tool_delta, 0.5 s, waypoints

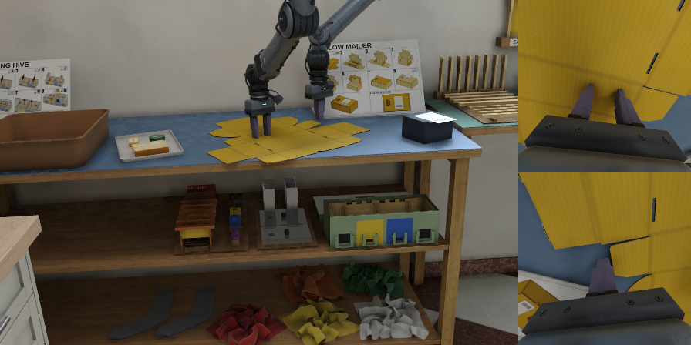R 200 501 1941, 1 100 0, -86 1 -51, 0. L -17 517 1806, 0 100 0, -82 0 -57, 40. Base. Camera 1392, -2 34 94, 100 5 0

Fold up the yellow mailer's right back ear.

R499516498500500500500 L501500508500499500501 B500500500
